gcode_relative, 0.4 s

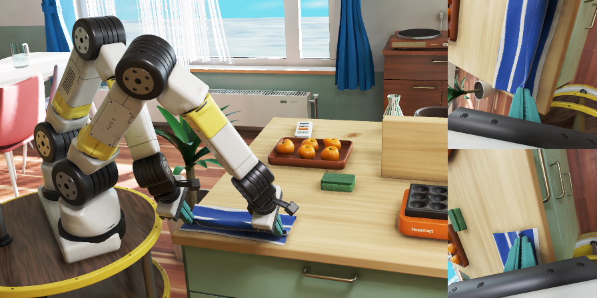R 514 -326 35, 43 41 -81, -59 -55 -59, 2. L 339 -138 35, 43 41 -80, -58 -55 -60, 2. Camera -136 -1561 812, 36 86 -36, 91 -41 -8

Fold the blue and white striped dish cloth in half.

T1 G91 G1 X-2.8 Y-2.7 Z-9.3 A0.9 B-0.8 C-0.1 S0.0
T2 G91 G1 X-2.1 Y-2.6 Z-9.7 A0.4 B-0.4 C0.0 S0.7
